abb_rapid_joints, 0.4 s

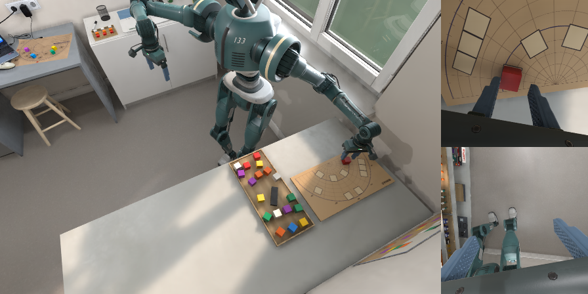R joints 103 62 -87 127 -76 98 -114, 348 -229 355, 0 0 -100, 0 -100 0, 110. L joints -50 18 74 89 53 -88 -20, -67 626 63, 0 0 -100, 73 -68 0, 42. Torso joints 484. Base. Camera 763 606 1050, -37 -40 -83, -70 72 -3
T_ROB_R: MoveAbsJ [103.0,61.7,-86.9,126.8,-76.2,97.8,-113.8], vmax, fine, tool0;
T_ROB_R: g_MoveTo 110.0;
T_ROB_L: MoveAbsJ [-50.4,18.0,74.4,89.1,52.7,-88.2,-19.9], vmax, fine, tool0;
T_ROB_L: g_MoveTo 41.7;
Set_torso [484.3];
Set_base [0.0,0.0,0.0];

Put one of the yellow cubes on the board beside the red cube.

T_ROB_L: MoveAbsJ [-50.3,13.8,72.1,108.8,51.8,-96.7,-6.7], vmax, fine, tool0;
Set_base [0.2,-0.1,0.0];
